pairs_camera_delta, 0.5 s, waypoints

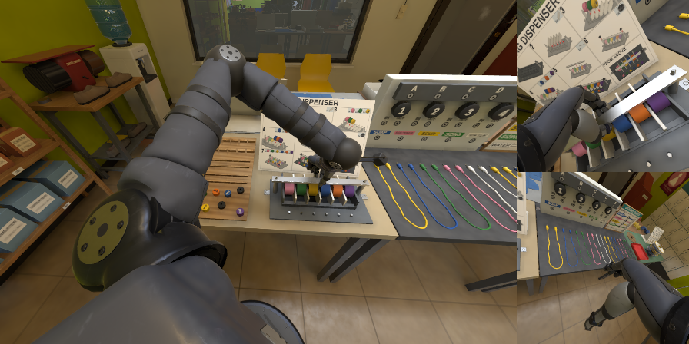R 524 74 176, 0 70 71, 72 -49 49, 96, tips 15 -12 123, 21 106 124, 4 106 125, -13 107 122, -28 104 102. L 216 27 601, 0 72 69, -7 69 -72, 18, tips 15 -31 123, 23 -64 125, 6 -63 125, -9 -40 59, -20 -37 55. Base. Head 46 45. Camera 533, 0 -70 -71

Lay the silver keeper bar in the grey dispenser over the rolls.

R: position x=+0 y=+0 z=+0 | L: position x=-1 y=-7 z=-8 rotation rx=+0.0 ry=-0.1 rz=+0.0 grip=+9 thumb thumb_x=+0 thumb_y=+5 thumb_z=+0 index index_x=+0 index_y=-5 index_z=+0 middle middle_x=+0 middle_y=-5 middle_z=+1 ring ring_x=+0 ring_y=+0 ring_z=+0 little little_x=+1 little_y=+0 little_z=+0 | base forward=+0 left=+0 turn_left=+0.0 | head pan=-0.1 tilt=+0.0
